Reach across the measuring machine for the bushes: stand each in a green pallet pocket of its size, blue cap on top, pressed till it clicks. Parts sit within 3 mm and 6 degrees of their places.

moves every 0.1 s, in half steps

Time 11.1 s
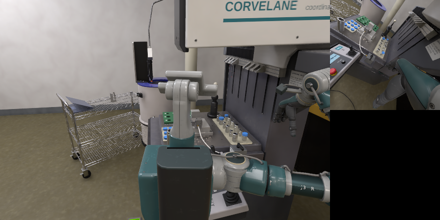C521 R611586414500600501504499600096t515488623i521606624m504606625r487607622l472604602e630602344

R497498500
hold
Ri501500500r500489501l500498501
R497500500i502500500m501500500r500458494l502476507
Rm502500500r502437467l506446496
Rm502500500r503449447l507439468
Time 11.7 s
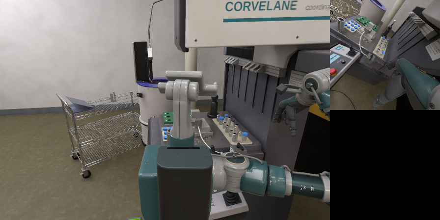C521 R611586414500600501504499600096t515488623i523605624m505606625r488563614l474577609e630602344

Ri501500500r502476456l505461455
Rr501496479l501489465
Rl500501483
Ri500498501r500501495
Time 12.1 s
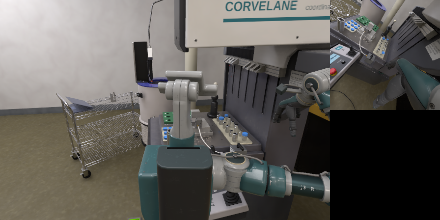C521 R611586414500600501504499600096t515488623i524605624m506606625r490539570l478539563e630602344

R489500504t500506501i500491501m500494500r500501496l501500497
R477504510500498500500t500511501i500486501m500488500
R456512521500496500500t500511501i500488500m500488500
R434518532500492500500t500512500i500490499m500488500
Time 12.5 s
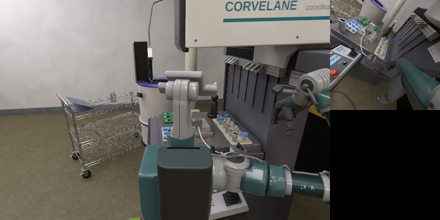C521 R608587416500600501503499600081t515498624i524592626m506596625r490540566l479539560e631602346

R414524542500490500500t500513500i500489500m500488500
R403526546500488500500t500513500i500488500m500488500
R399528548500486500500t500513500i500487500m500488500
R399528548500484500500t500511500i500495500m500489500
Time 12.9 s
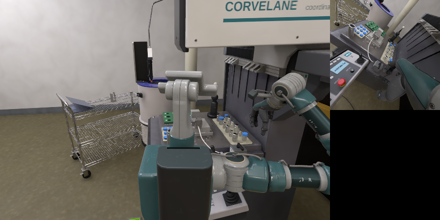C521 R590592424501600501495499600052t515513624i524578625m506581625r490540566l479539560e635601360

R399528548499482502500t500503500i500495500m500495500
R398528549499482502500t500502500i500498500m500496500
R398526549500480500500t500499500i500499500m500499500e486508641
R397526547500480500500t500508499i500497499m500495499r500500499l500500499e474492617
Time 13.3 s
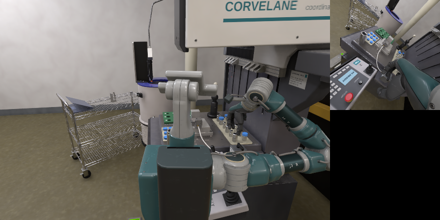C521 R570598435500600500482500598041t515517624i523574625m506574625r490540566l479539560e634603392

R397526544502480501500t500502500i500499500m500499500e470486596
R398528542502480501500t500505500i500497500m500497500e467486588
R399528545502478501500t500499500i500501500m500501500e462492587
R400528546500478500500t500499500i500501500l500500501e453500593
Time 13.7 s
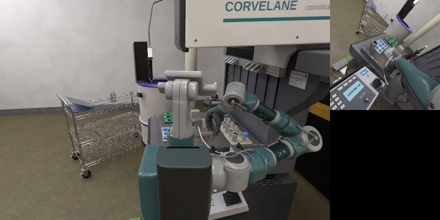C521 R550604444501600501468500595035t515522624i523571625m506572625r490540566l479539559e627599413

R400528546499478502500e443506592
R400528546500478503500
R399528545502478501500
R400528543502478501500
